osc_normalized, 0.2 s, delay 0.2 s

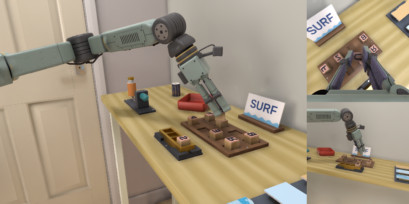R 760 -419 98, 30 -44 -85, -83 -56 -1, 25. Camera 247 -811 303, 57 77 -28, 79 -61 -7

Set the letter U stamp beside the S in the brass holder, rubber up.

[-0.111, 0.043, 0.001, 0.001, 0.001, 0.564, 0.72]
